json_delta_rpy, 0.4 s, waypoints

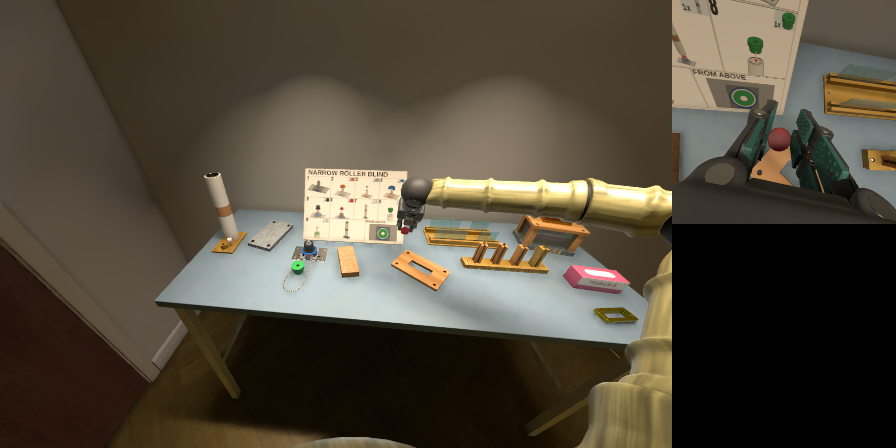R 772 -409 140, 49 -25 -83, -46 -89 0, 28. Head -11 34. Camera 137 -18 608, 81 -16 -56, -19 -98 0

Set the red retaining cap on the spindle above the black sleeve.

{"arm": {"position": {"x": 4.0, "y": 145.4, "z": -3.5}, "rotation": {"roll": 0.4, "pitch": 0.3, "yaw": 6.8}, "grip": 0.18}}
